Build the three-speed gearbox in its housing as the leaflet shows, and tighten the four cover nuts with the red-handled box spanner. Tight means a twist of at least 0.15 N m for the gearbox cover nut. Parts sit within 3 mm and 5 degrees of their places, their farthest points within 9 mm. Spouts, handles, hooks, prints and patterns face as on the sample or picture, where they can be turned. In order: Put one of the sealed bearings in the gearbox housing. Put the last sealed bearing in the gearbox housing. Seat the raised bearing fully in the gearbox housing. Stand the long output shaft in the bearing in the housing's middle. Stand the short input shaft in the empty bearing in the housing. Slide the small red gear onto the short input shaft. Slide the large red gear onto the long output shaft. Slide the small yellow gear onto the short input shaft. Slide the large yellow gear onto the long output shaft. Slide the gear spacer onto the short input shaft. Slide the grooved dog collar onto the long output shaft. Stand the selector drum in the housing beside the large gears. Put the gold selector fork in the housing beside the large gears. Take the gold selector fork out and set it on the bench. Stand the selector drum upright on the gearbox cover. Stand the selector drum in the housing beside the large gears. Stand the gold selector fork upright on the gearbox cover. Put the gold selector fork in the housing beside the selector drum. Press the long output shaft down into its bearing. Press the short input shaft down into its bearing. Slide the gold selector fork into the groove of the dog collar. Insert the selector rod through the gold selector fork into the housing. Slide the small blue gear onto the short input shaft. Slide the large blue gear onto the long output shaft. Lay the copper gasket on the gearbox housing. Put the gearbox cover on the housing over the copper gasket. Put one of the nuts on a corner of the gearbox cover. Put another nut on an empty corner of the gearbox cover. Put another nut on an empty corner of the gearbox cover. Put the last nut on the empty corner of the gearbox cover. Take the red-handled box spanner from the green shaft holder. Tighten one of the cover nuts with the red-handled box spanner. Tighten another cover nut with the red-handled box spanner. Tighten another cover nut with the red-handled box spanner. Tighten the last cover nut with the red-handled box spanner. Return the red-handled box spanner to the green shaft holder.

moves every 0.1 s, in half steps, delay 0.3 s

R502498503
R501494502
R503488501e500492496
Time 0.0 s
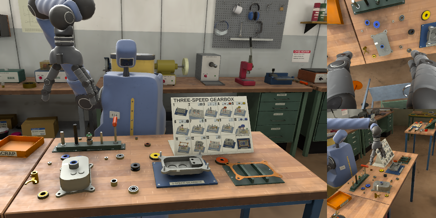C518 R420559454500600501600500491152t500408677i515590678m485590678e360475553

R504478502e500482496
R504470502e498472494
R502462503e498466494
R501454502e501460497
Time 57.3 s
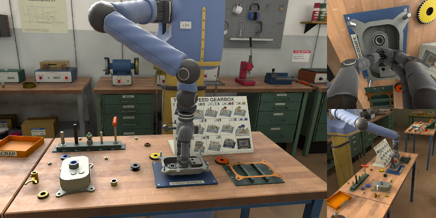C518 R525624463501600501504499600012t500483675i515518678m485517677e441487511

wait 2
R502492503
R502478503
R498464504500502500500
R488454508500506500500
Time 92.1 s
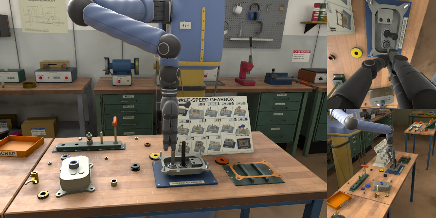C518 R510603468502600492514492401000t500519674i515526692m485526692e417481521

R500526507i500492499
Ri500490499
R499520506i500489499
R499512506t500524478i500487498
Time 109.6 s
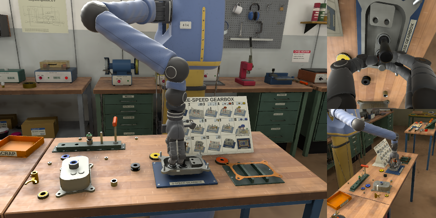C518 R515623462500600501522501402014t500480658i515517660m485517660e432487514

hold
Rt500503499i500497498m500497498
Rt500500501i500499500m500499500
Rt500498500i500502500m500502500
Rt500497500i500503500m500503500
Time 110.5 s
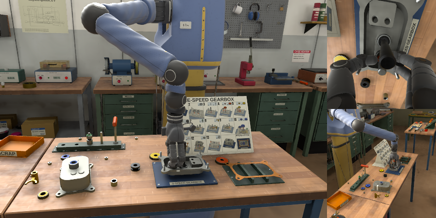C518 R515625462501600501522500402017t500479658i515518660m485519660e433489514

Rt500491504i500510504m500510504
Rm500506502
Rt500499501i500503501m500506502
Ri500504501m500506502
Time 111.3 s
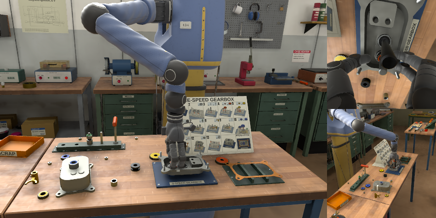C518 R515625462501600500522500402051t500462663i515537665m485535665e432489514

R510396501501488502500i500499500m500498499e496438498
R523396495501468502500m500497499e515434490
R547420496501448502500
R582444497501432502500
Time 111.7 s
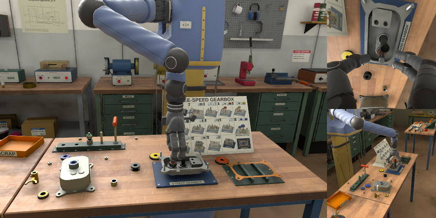C518 R515611462501600500523500403058t500461664i515540666m485541666e430483514

R606478513501418502500m500499500e589472469
R614500529501408502500e590480470
R608514542500404500500e589490476
R602524551500400500500e587496480
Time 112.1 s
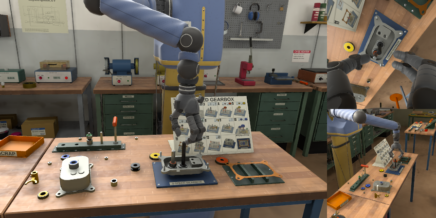C518 R528597461500600500561500421056t500460664i515539666m485539666e437471511

R595538555500400500500e591502482
R590552561500402500500e586514485
R584556560499404498500e583514489
R576582565500406500500e584534491
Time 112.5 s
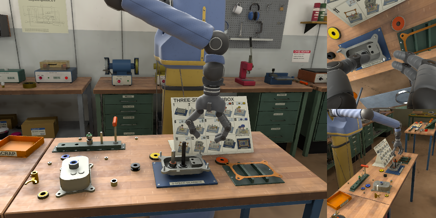C518 R550601470499600500598501482056t500460664i515539666m485539666e457466505

R560588556500422500500
R539590542500446500500
R520572523499470498500e533544500
R507542510
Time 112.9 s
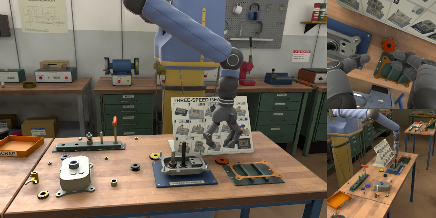C518 R567617483499600500587501550056t500460664i515539666m485539666e476470503

R499516503
hold
R503496501500500500500
R504496502
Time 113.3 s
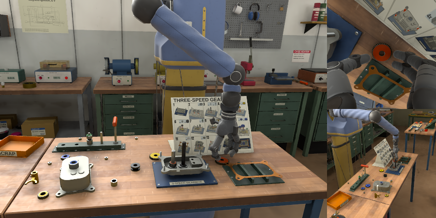C518 R571630487499600500575500566056t500460664i515539666m485539666e485478502

hold
R501498502
hold
hold
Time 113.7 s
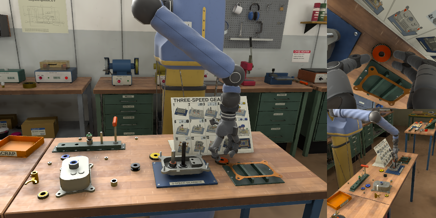C518 R571630487500600500575500566056t500460664i515539666m485539666e485479502

hold
R500508504
R498518508
R499520506499500498500
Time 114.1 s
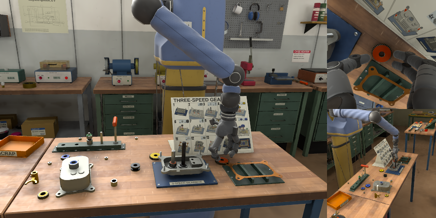C518 R571630487500600500575500566056t500460664i515539666m485539666e485479502

R499518503
R499512503
R502506503
hold
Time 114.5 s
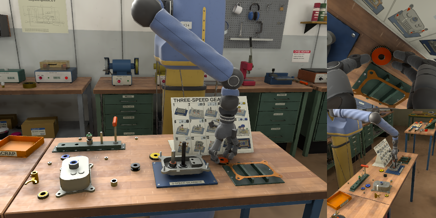C518 R570634488500600500575500566056t500460664i515539666m485539666e484481503

hold
Rt500502497i500495494m500495494
Rt500505494
Ri500495496m500495496
R501498502t500501500i500501501m500496499
Rt500500504i500498500m500499500
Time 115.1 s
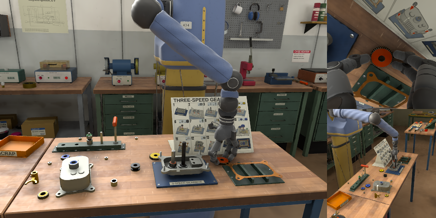C518 R570635488500600500575500566054t500461664i515537665m485537665e484483503

Rm500499500
Rt500503500i500496498m500498499
Rt500504498
Rt500504497
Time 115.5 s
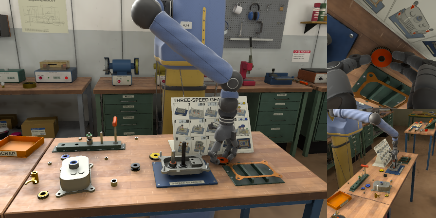C518 R570636488500600500575500566048t500463661i515535661m485533661e484483503

Rt500504497i500496499m500497499
hold
hold
hold
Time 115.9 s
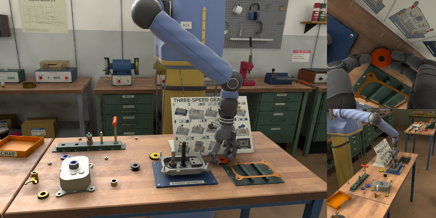C518 R570636488500600500575500566047t500463661i515533660m485533660e484483503

hold
hold
hold
hold
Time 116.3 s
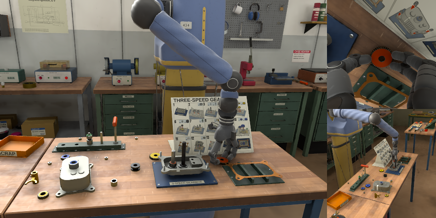C518 R570636488500600500575500566047t500464660i515533660m485533660e484483503

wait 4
R502484503500502500500
R501468502500506500500
R491438497500526500500e477468498
R477412491501548502500t500504497i500495499m500495499e461458499
R458396479501570502500t500504498i500495499
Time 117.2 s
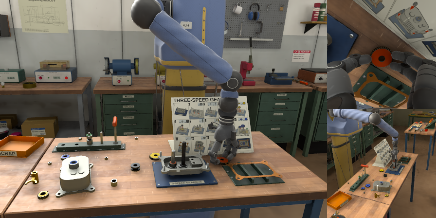C518 R570635488501600500576500565045t500464660i515533660m485532660e484482503

R453416475500568500500t500505500i500496501m500496501
R471456485500538500500t500504501i500496501m500496501
Rt500503501i500496501m500496501
Rt500503500i500495500m500495500
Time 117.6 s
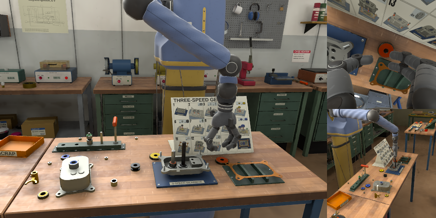C518 R565618485500600500593500537036t500469657i515527659m485527659e474474503

Rt500503500i500495500m500495500
Rt500504500i500495500m500495500
Rt500504500i500495500m500495500
Rt500504500i500495500m500495500
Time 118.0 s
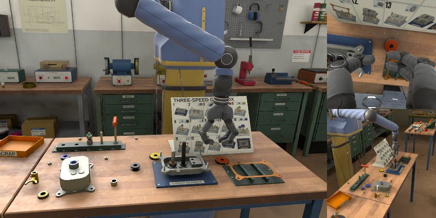C518 R561613483500600500598500521027t500473659i515522660m485523660e469472503

Rt500504500i500495500m500495500
Rt500504500i500495500m500495500
R504498502t500504500i500495500m500495500
Rt500504500i500495500m500495500
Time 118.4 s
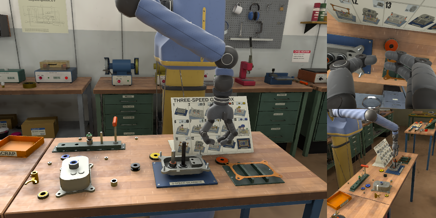C518 R561613483500600500598500521016t500478659i515517660m485517660e469472503

Rt500505500i500495500m500495500
Rt500505500i500496500m500495500
R505500504500496500500t500498500i500508500m500507500
R519516511500478500500t500487500i500517500m500517500
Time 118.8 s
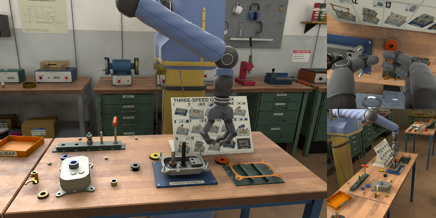C518 R562613483500600500598500521006t500482659i515511660m485511660e469472503

R535538520500458500500t500479501i500523500m500523500
R540562524500440500500t500479505i500523506m500524506e561526494
R537574521498434501500t500486505
R522556512498456501500
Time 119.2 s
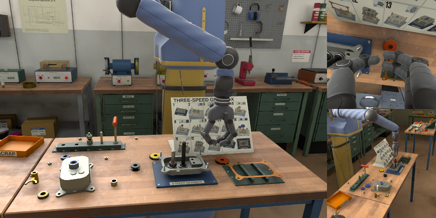C518 R563614484500600500596500528011t500482659i515515660m485515660e471473503

R507532507i500503501m500503501
R499510503
hold
hold
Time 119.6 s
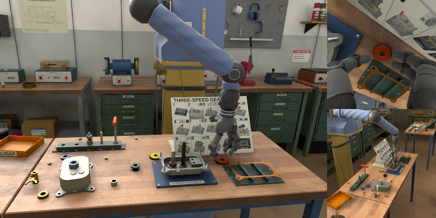C518 R570628488499600500577500564054t500461664i515537666m485538666e483478503

hold
hold
hold
R504508502
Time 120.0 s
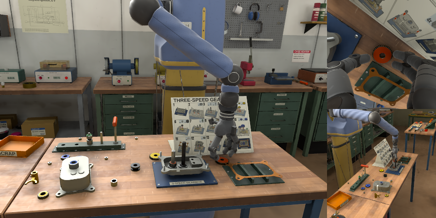C518 R570630488500600500576500564055t500460664i515538666m485538666e483480503

R505520504
R503524505
R502520503
R501512502
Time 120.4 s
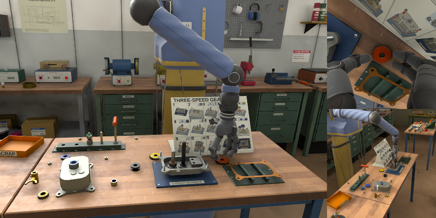C518 R570631488500600500577500564055t500460664i515538666m485538666e483480503

R501504502
hold
hold
R501502502t500506494i500495494m500495494
